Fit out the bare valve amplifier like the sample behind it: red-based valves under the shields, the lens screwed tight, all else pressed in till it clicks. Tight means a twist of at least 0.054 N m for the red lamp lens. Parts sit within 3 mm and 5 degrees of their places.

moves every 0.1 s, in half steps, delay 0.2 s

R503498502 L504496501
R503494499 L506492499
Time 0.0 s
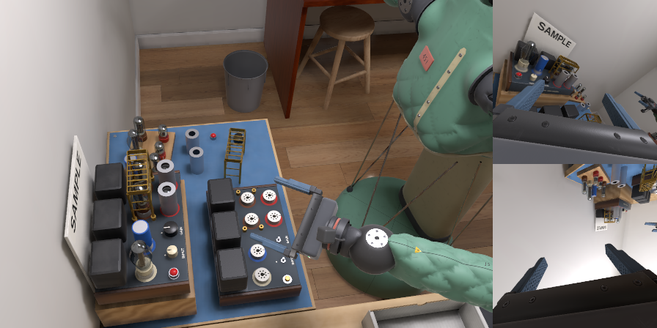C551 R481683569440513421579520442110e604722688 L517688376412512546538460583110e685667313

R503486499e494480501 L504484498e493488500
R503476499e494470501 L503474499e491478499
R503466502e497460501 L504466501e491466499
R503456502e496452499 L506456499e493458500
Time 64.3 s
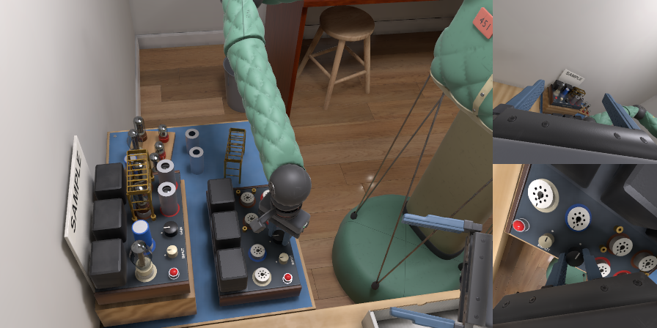C551 R531749394499600499420500560030e506650511 L555635321404512526520460589110e733613295

R501514503
R501518503
R501524503
R499526504
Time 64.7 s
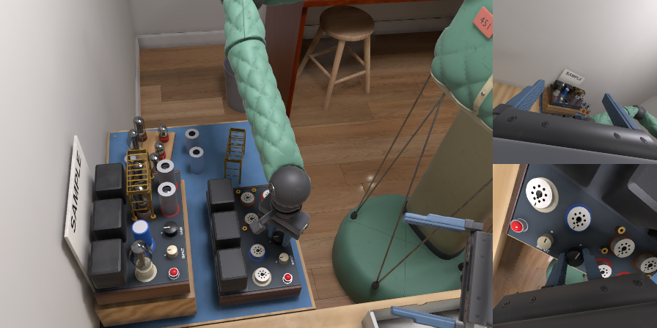C551 R531750393499600500420500560030e506651510 L555635321404512526520460589110e733613295

R499528504
R499526504
R499518504e503510488
R499508504e503504485
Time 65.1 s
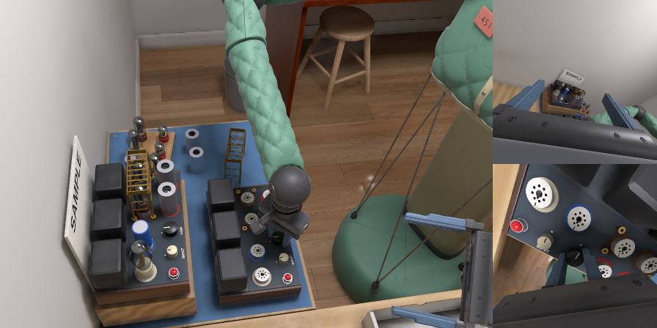C551 R531750393499600499420500560030e506651510 L555635321404512526520460589110e733613295

R499500504
R499496504
hold
R501494503
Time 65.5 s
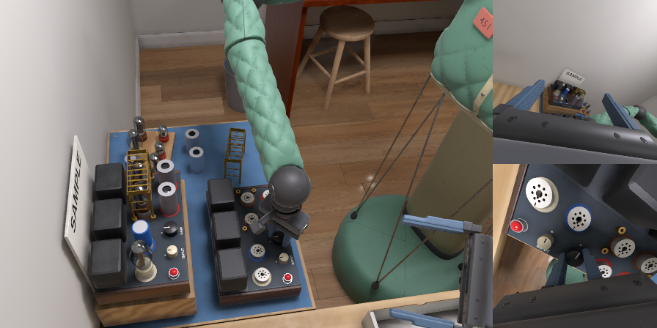C551 R531750393499600499420500560030e506650510 L555635321404512526520459589110e733613295

hold
hold
R502496504
hold
hold
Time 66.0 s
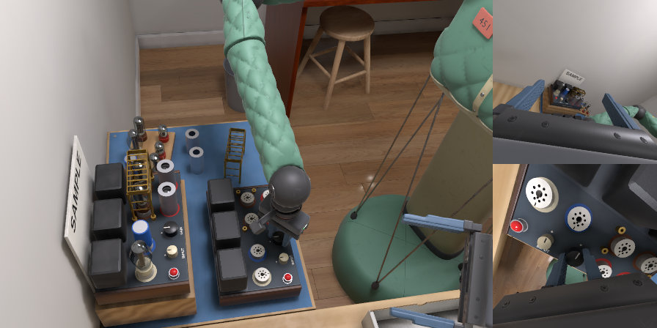C551 R531750393499600499420500560030e506650510 L555635321404512526520460589110e733613295

hold
R501496503500500500513
hold
hold
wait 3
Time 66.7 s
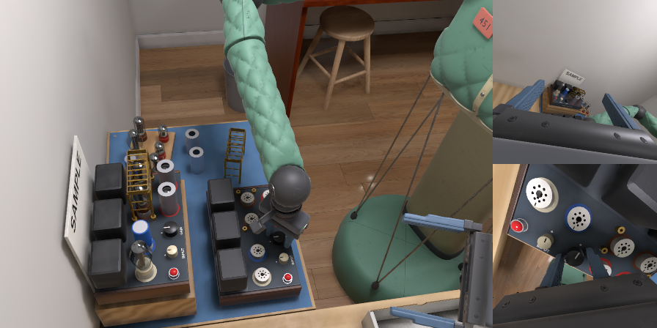C551 R531749394499600499420500560043e506650510 L555635321404512526520460589110e733613295

R501482503
R499464504
R491438513499502502500
R479420527498506503500
R454418553491510513500
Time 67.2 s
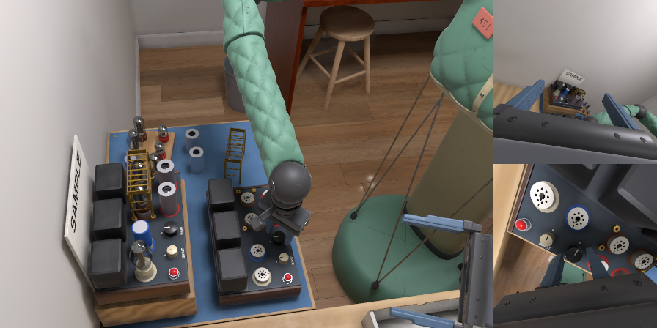C551 R531745394499600499420500560043e505648511 L555635321404512526520460589110e733613295

R431436576481514521500
R414460591472518527500
R406478598469520532500
R406490603475520526500
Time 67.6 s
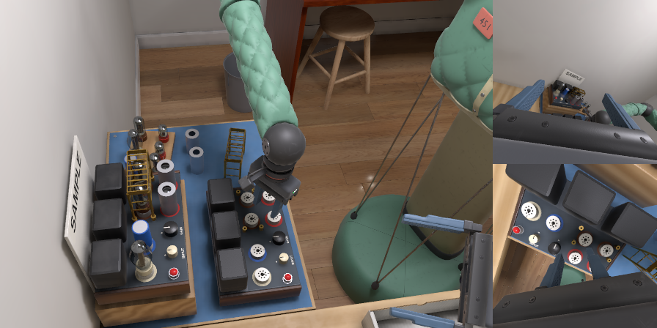C551 R519730406488599490425497566043e503639527 L555635321404512526520460589110e733613295

R410494603484520516500e515502612
R413498603492520509500e518496595
R411498606497522505500
R412498607501522503500
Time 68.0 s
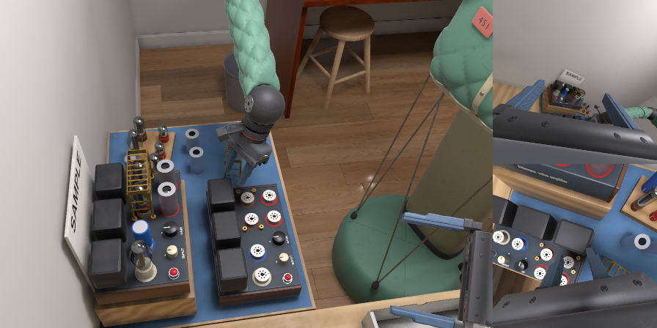C551 R500728427470593478436498577043e505638556 L555635321404512526520460589110e734614295

R413498610502522501500
R416498609502520501500
R412498612501520498500e523492562
R414502608500520500500
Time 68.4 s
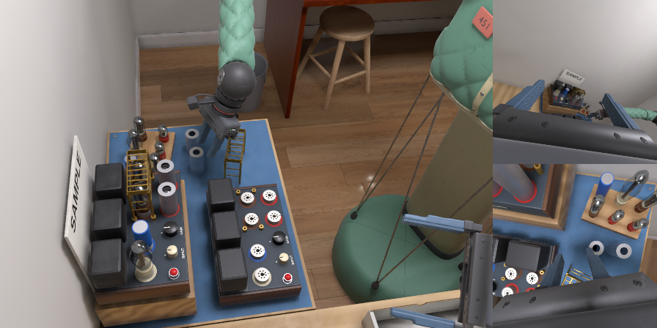C551 R481728449465592483449497586043e511637576 L555635321404512526520460589110e733614295

R413504606499520502500
R422516597495518504500
R431528584493516507500e520516535
R452540559494512508500e508518513
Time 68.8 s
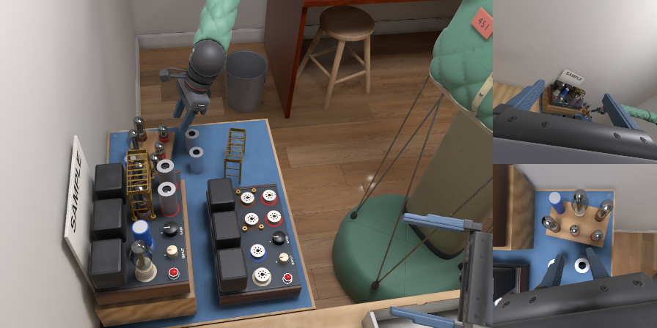C551 R462729472463592488462497593043e517636591 L555635321404512526520460589110e734614295

R474542535497506505500
R490534515
R498514506
R502504501
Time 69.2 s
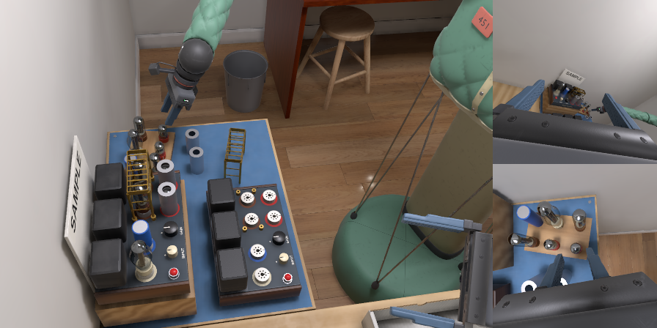C551 R453738483459590487469499595043e521639598 L555635321404512526520460589110e734614295

hold
hold
hold
R497510501
R492524497497502501500
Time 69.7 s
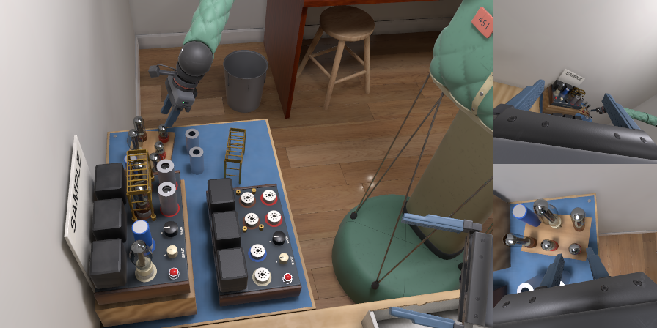C551 R453739483458590487469499595043e521640598 L555635321404512526520460589110e733614295

R486542495
R482552495
R483548496
R488536497
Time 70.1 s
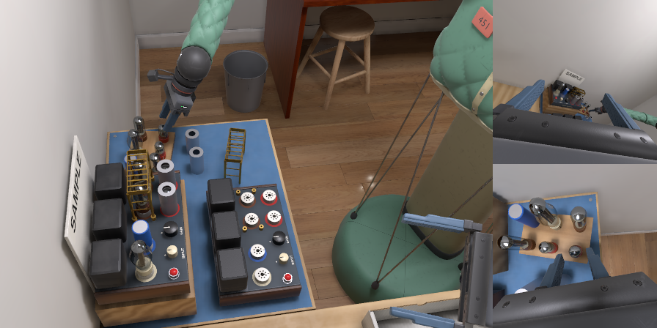C551 R451745482458590487470500595043e520642596 L555635321404512526520460589110e733614295

R494520501
R498508503
R501500503
hold
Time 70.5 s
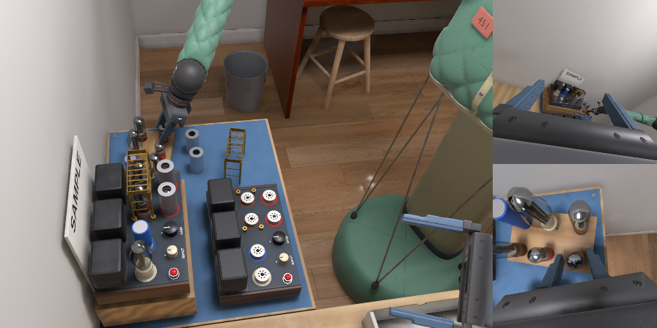C551 R448753481458590487470500595043e518646592 L555635321404512526520460589110e734614295

R502498501500500500472
hold
hold
hold
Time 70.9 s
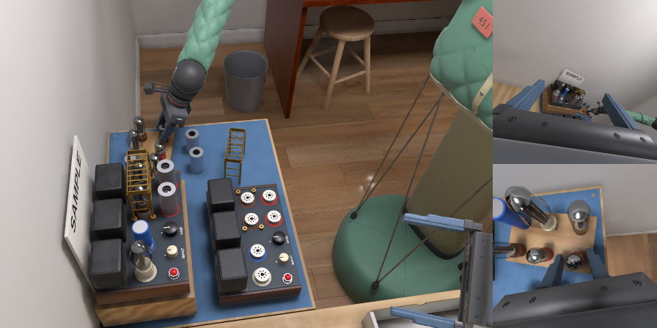C551 R448753481458590487470500595043e518646592 L555635321404512526520460589110e734614295

R501498503
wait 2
R502488501
R502474501
R501458503e497480498
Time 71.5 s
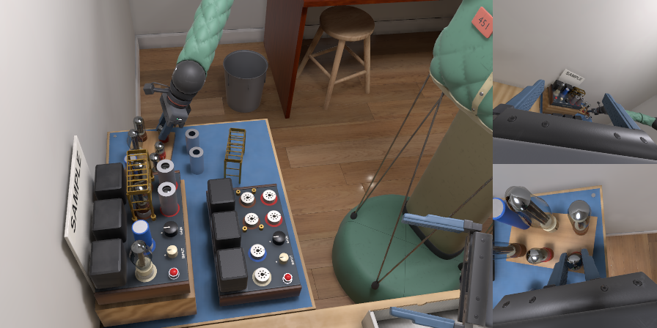C551 R448753481458590487470500595026e518647592 L555635321404512526520460589110e734614295

R503440502
R511414495
R525396485
R547396467500502500500
